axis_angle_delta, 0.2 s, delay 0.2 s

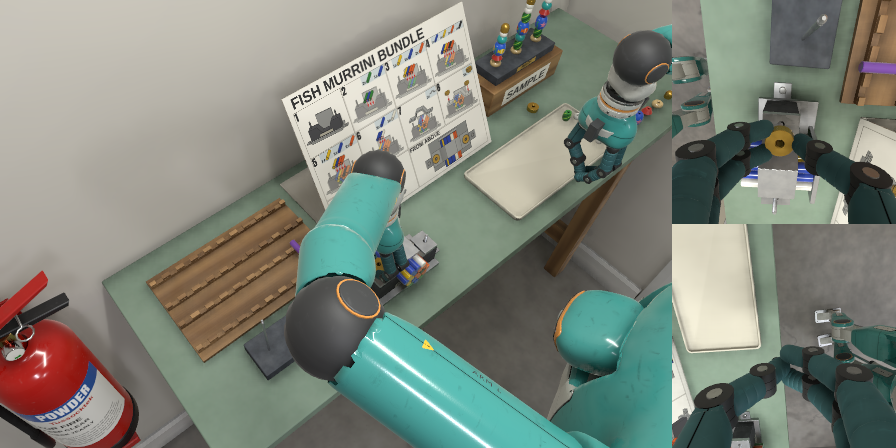R 320 -280 174, 0 0 -100, -99 14 0, 0, tips 0 -3 145, 12 5 146, -12 5 146. L 476 60 96, -1 -7 -100, 99 -11 -1, 14, tips 0 15 145, 12 -17 146, -12 -17 146. Base. Camera 176 468 933, 40 -41 -82, -72 -70 0

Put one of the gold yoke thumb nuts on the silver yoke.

right position: 0.0 0.0 0.0; thumb: 0.0 0.2 0.0; index: 0.0 -0.1 -0.1; middle: 0.0 -0.1 0.0
left position: 0.0 -0.1 -0.2; gripper: 0.1; thumb: 0.0 -1.4 -0.6; index: 0.0 1.2 -0.5; middle: 0.0 1.0 -0.4
base: 0.0 0.0 0.0
